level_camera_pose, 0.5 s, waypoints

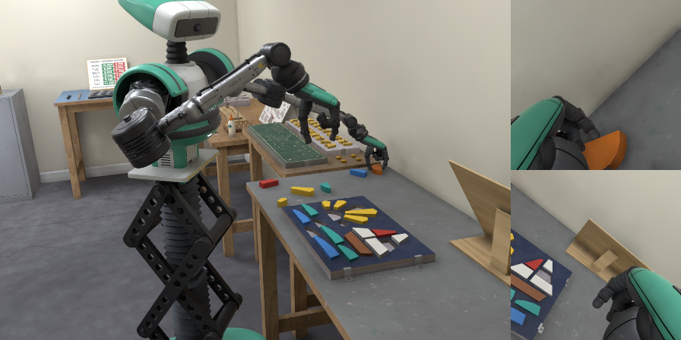R 135 303 1117, 1 100 0, 97 -1 23, 27, tips 15 18 125, 15 76 126, 7 44 74, -10 40 66, -21 39 60. L 457 655 1918, 3 100 -1, -100 3 -5, 23, tips 15 -21 124, 16 -73 125, 6 -44 74, -10 -40 66, -21 -39 60. Base. Camera 1522, -2 32 95, 100 5 0
R534576529501600500597499523027t500500500i500500500m500500500r500500500l500500500 L614664729503600499400503495023t500500500i500500500m500500500r500500500l500500500 B500500500

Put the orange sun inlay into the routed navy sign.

L614661729503600499400503495006t500493499i500507499m501500497r500500497l500500497
